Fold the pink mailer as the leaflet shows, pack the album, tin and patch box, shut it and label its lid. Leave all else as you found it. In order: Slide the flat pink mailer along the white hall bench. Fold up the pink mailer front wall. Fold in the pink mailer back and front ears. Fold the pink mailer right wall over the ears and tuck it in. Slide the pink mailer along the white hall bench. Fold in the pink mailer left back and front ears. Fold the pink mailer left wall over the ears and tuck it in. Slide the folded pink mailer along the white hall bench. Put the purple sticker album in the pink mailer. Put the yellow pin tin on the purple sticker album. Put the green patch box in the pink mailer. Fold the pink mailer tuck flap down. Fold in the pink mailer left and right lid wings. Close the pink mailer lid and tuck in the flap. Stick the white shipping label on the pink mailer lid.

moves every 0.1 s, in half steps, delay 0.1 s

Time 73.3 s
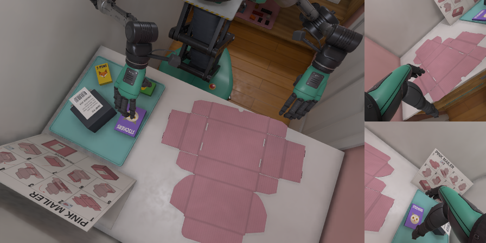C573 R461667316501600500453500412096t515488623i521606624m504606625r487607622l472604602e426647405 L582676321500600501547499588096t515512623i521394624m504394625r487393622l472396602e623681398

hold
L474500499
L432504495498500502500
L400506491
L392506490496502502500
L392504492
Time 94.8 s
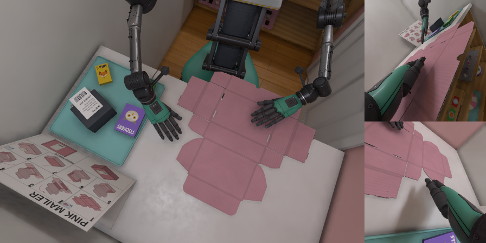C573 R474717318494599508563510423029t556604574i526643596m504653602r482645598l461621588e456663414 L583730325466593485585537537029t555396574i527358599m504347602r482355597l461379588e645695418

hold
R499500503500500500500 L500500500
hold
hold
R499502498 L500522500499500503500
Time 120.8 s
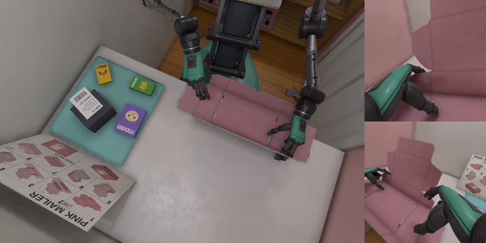C573 R515691340545586475474485405080t515499624i524594626m506594625r491541566l479539560e453678444 L581715290445577467496537593093t517507624i524399625m506399625r490460566l478461559e628700408

Lt484495499
Li499505501
Lt484494500
hold
R501506493 Lt484495499
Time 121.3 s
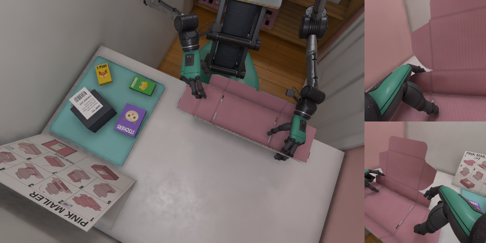C573 R515691340544586474472486405080t515499624i524594626m506594625r491541566l479539560e453678443 L581715290445577467496537593092t518506624i524399625m506399625r490460566l478461559e628700408

R501506491 Lt484495499
R501506491
hold
hold
R462522474 Li498504501
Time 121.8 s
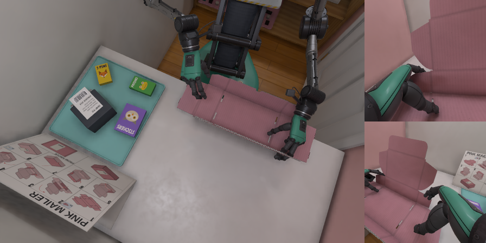C573 R515692340544586474472486405080t515499624i524594626m506594625r491541566l479539560e454678443 L581715290445577467496537593092t518506624i524399625m506399625r490460566l478461559e628700408

R428540454
R424546429 Lt483495499
R447544416
R486556422
R517572441
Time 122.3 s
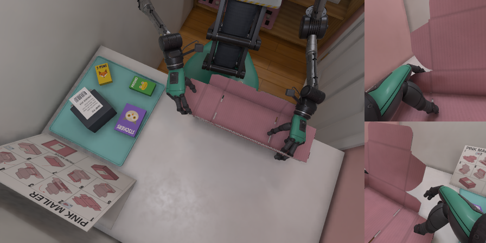C573 R501701326545586475473486405080t515499624i524594625m506594625r491541566l479539560e453677440 L581715290446577467496537593092t518506624i523399625m506399625r490460566l478461559e628700408

R537566481499498503500
R542548520500492504500 Lt483495499
R543524547500484517500
R544506556502476532500e484488515 Li500503502
R557498546502470542500e492488490
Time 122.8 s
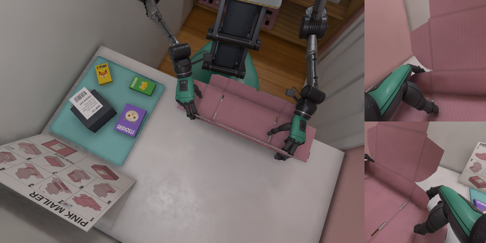C573 R510712329539589478482484403080t515499624i524595625m506594625r491541566l479539560e458682439 L581715290445577467496537593092t518506625i523399625m506399625r490460566l478461559e628700408

R571496527501470545500e511498468 Lt483495499
R584496499498480538500i501498500e536514449
R584498473493490526500 Lt482496498
R574504449491504514500 Li500498499
R560508435487516505500 Lt481496498
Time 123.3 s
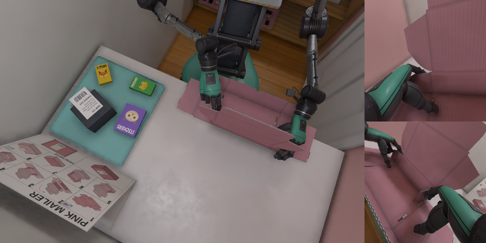C573 R529711332513597479504478402079t515499624i524593625m506594625r491541566l479539560e464683430 L581715290445577467496537593089t518505625i523402627m506399625r490460566l478461559e628699408

R543512431486526502500 Li500497499
R529514437487528501500i500501500
R514512460492518501500m501501500 Lt481495499
R501504487498506501500
R480492525508486499500m501502500 Lt480495498
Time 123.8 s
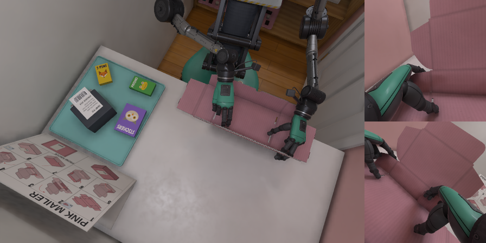C573 R537712319506595468487469406079t515499624i524594625m506593625r491541566l479539560e480688421 L581715290445577468496537593092t518505625i524397625m506399625r490460566l478461559e628699408

R463478558514470498500
R464466571517460500500m500502500e408462535 Lt479495498i500502500
R477454567518456501500m500501500
R495442558518452501500m499500500
R508440553516452502500 Li500501501
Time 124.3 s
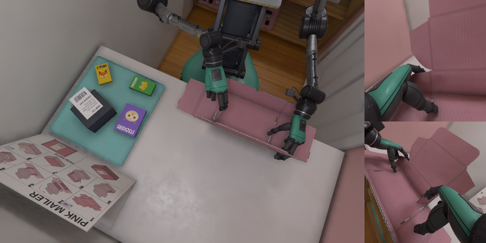C573 R531704336513598482515480403080t515499624i524594625m507595625r491541566l479539560e464682427 L581715290445577467496537593091t517505625i524399625m506399625r490460566l478461559e628699408

R514466561511464500500 Li500501501
R514502572506480500500m500499500
R509544561 Li500503501
R503570535
R493568494 Li499504501
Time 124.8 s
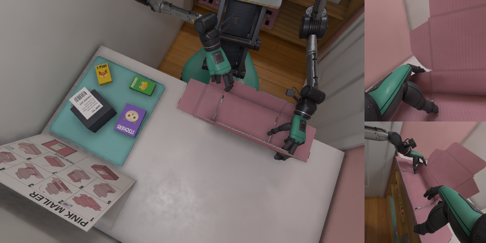C573 R534702353515598490536485408080t515499624i524594625m506594625r491541566l479539560e456677434 L581715290445577467496537593092t517505625i524397625m506399625r490460566l478461559e628699408

R485548457 Lt479495498
R482522428
R487502415
R503492410
R523492413
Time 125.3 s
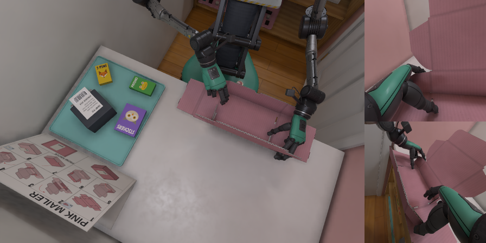C573 R530709340515598490536486408081t515498624i524594625m506594625r491541566l479539560e458679431 L581715290445577467496537593091t517505625i524399626m506399625r490460566l478461559e628700408

R546496428e546498432
R564500444t501502500
R573506466500500500500 Lt478494497
R575512487t501503501
R567516505t501503501
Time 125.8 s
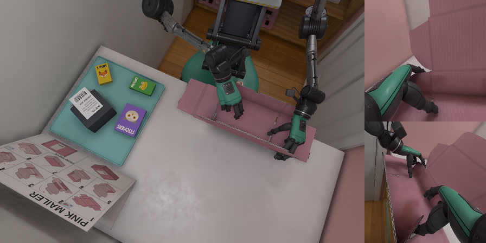C573 R545709327515598491536486408081t515498624i524594625m506594625r491541566l479539560e470679416 L581715290445577467496537593091t517505625i524399626m506399625r490460566l478461559e628700408

R556518516
R534514510 Li500503500
R508506499 Lt478494498
R471486486
R442468478 Li500501500
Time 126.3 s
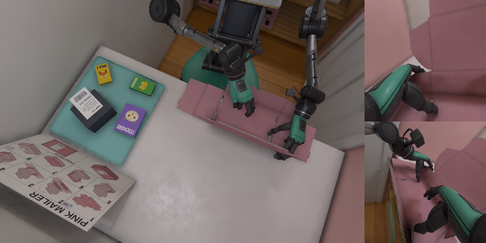C573 R553710330515598491536486408078t515501625i524594625m506594625r491541566l479539560e477682414 L581715290445577467496537593090t517505625i524401625m506399625r490460566l478461559e628700408

R434454479t501499500 Lt477495497
R440446490 Li500499500
R452436504t500498500
R467434513 Lt477494497
R481458507 Lt476494497
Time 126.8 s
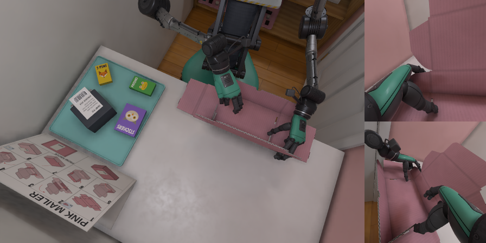C573 R539696330515598490536485408079t515500625i524594625m506594625r491541566l479539560e467676415 L581715290445577467496536593091t517505625i524399625m506399625r490460566l478461559e628700408

hold
R500504494
hold
Lt476494496
hold
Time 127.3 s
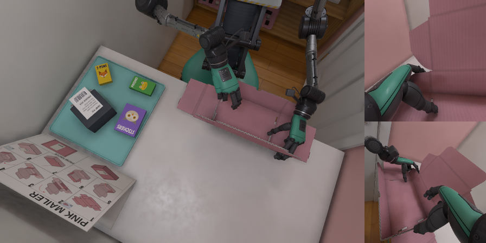C573 R537692331515598490536485408080t515499625i524594625m506594625r491541566l479539560e465675416 L581715290445577467496536593091t516505625i524399625m506399625r490460566l478461559e628700408

R494512507501510491500 Lt475494496
R483522533500526474500
R471530552498536464500 Lt476494497i500500501
R470530559497540460500
R472532559499540460500
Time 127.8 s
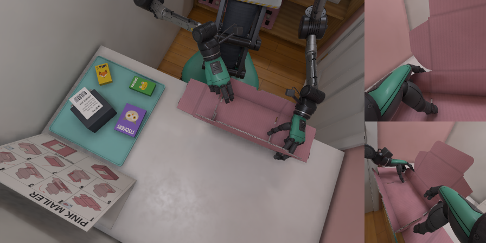C573 R533695340531594485515479403080t515499625i524594625m506594625r491541566l479539560e461680428 L581715290445577468496536593092t516505624i524397625m506399625r490460566l478461559e627700408

R474532558499540460500 Li499504501
R474532558500540461500e495512623
R474532560500540461500e505506625 Li499504501
R476532559499540460500 Li500504501
R476534559499540460500
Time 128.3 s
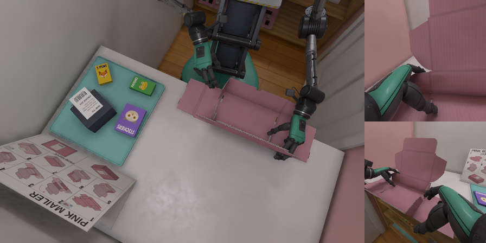C573 R526702358556575465468481407080t515499625i524594625m506594625r491541566l479539560e460685467 L581715290445577467496536593091t515505624i523398625m506399625r490460566l478461559e627700408

R477540555498540462500
R479552549498540462500
R482574542500540461500
R485598532500538463500
R488606518500534468500
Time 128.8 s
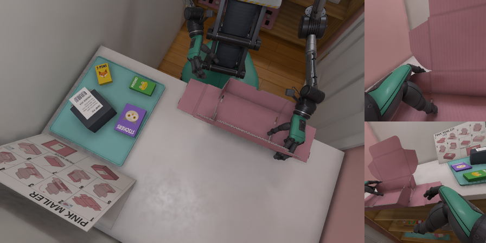C573 R521714370562555445436495423080t515499625i524594625m506594625r491541566l479539560e477685493 L581715290445577467495537593091t515505624i524399626m506399625r490460566l478461559e627700408

R488598507500530472500 Lt477494497
R483568485501522480500
R477534458501512491500 Lt477494497
R479510452501504497500
R488504470
